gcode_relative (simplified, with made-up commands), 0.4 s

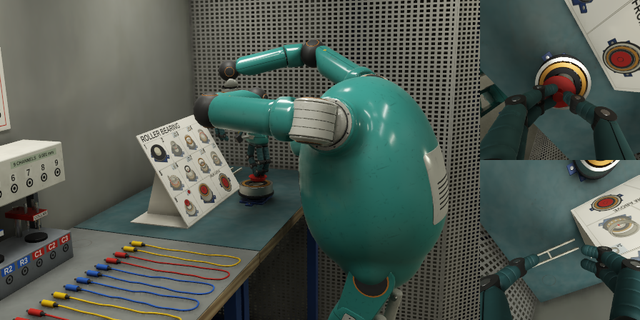R 550 -265 172, 0 -1 -100, 26 97 -1, 60, tips 0 -39 138, 12 38 139, -12 38 139. L 373 -119 99, 1 1 -100, 87 -50 0, 7, tips 0 12 145, 12 -11 146, -12 -12 146. Base. Camera -477 1485 577, 48 -84 -24, -87 -49 -3

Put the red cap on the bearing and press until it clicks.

T1 G91 G1 X0.0 Y0.0 Z0.0 A0.0 B0.0 C0.0 S60.5
T2 G91 G1 X6.2 Y-0.9 Z-3.7 A0.0 B0.0 C0.0 S0.0
